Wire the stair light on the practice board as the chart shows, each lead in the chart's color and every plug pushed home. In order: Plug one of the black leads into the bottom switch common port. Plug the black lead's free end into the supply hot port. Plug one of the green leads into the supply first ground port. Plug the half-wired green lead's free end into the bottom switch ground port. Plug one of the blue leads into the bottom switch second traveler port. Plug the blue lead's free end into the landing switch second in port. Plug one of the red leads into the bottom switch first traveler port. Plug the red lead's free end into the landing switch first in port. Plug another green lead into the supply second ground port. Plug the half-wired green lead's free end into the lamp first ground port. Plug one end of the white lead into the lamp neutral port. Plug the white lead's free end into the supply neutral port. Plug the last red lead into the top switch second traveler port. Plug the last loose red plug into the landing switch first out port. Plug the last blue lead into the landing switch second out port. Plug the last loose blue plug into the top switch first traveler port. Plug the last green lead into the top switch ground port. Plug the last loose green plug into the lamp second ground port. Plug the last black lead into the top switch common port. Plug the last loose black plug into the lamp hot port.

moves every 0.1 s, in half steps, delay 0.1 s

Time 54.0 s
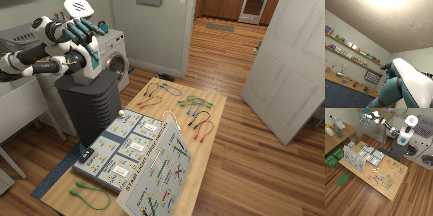C542 R456559387580549464539413469072t515488623i515606624m506544575r490541566l479539560e339601419

R545472555472480491500
R543480551471484500500
R546494553471484507500
R550512554475482512500
R552528555476482517500
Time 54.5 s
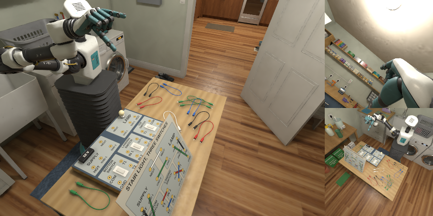C542 R468555402586539467540409499072t515488623i515606624m506544575r490541566l479539560e344594422

R550544551479484524500
R547556544480486530500
R543564539481486531500
R538572533483488535500
R532574524485494536500e533476515
